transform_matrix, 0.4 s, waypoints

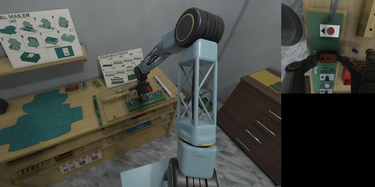R 699 -1 867, 4 1 -100, 99 15 4, 43, tips 0 -35 175, 30 117 163, 0 32 177, -30 117 164. Camera 19 183 1636, 68 -18 -71, -25 -97 0
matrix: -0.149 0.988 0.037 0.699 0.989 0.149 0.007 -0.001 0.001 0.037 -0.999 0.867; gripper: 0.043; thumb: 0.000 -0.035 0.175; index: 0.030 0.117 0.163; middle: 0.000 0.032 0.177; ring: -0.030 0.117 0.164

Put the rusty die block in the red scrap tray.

matrix: -0.149 0.988 0.037 0.706 0.989 0.149 0.007 -0.005 0.001 0.038 -0.999 0.896; gripper: 0.028; thumb: 0.000 -0.006 0.165; index: 0.030 0.104 0.172; middle: 0.000 -0.010 0.159; ring: -0.030 0.104 0.172
